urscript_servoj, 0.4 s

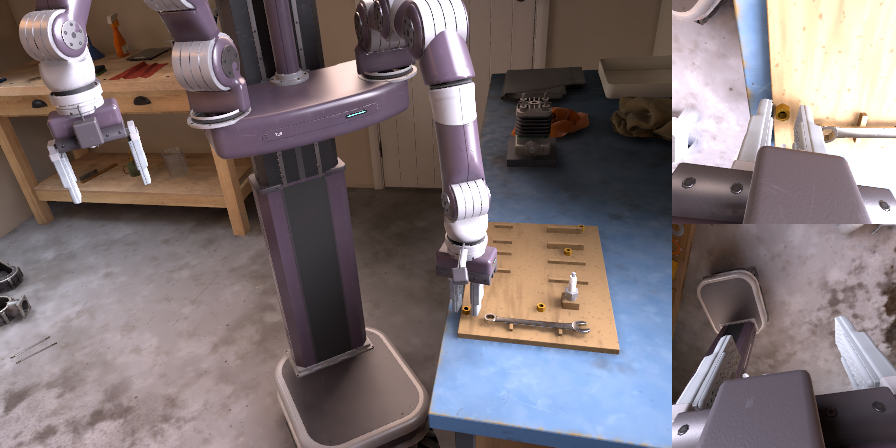R joints 42 15 -3 123 0 44 -42, 302 -407 365, 0 0 -100, 0 -100 0, 94. L joints -10 73 4 85 -1 18 141, 484 112 32, 0 0 -100, 76 64 0, 24. Torso joints 854. Base. Camera 1156 -324 706, -82 26 -51, 37 92 -13
servoj([0.7370, 0.2636, -0.0445, 2.1476, 0.0007, 0.7755, -0.7376]) # right
rq_move(0) # right
servoj([-0.1800, 1.2820, 0.0684, 1.4847, -0.0099, 0.3075, 2.4601]) # left
rq_move(189) # left
set_torso([0.854])
set_base([0.000, 0.000, 0.0000])

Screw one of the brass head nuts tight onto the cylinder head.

servoj([-0.1801, 1.2973, 0.0697, 1.4720, -0.0120, 0.3041, 2.4614]) # left
